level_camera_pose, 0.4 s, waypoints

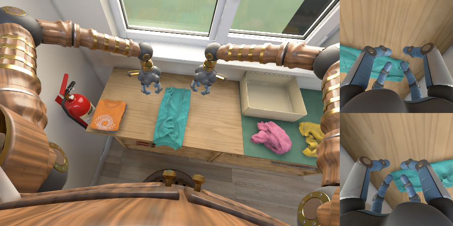R 195 772 587, -3 100 3, -94 -2 -34, 49, tips 0 -38 179, 30 0 180, 0 31 179, -30 0 179. L -110 768 583, 3 100 2, -78 1 62, 52, tips 0 39 179, 31 0 179, 0 -32 179, -29 0 179. Base. Camera 1712, 0 88 47, 100 0 0
R549693397497600503406498466049t500500500i500500500m500500500r500500500 L473692396503600502422501562052t500500500i500500500m500500500r500500500 B500500500

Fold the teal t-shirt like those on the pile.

R546694399497600504408498461022t500513497i489500495m500487495r511500495 L477693399505600502425502566026t500488498i489500496m500512496r510500496
